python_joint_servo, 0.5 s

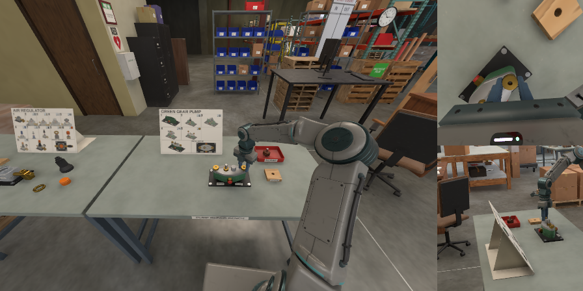R joints 30 42 58 98 -41 63 -103, 571 81 87, 1 -3 -100, -58 -81 2, 31. Torso joints 484. Camera 10 158 650, 80 8 -60, 10 -99 0
arm.servo_j([0.518, 0.728, 1.008, 1.716, -0.717, 1.108, -1.794])
arm.gripper.move(0.031)
torso.move(0.484)

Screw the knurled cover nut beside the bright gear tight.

arm.servo_j([0.372, 0.611, 0.752, 1.721, -0.511, 1.008, -0.877])
arm.gripper.move(0.023)
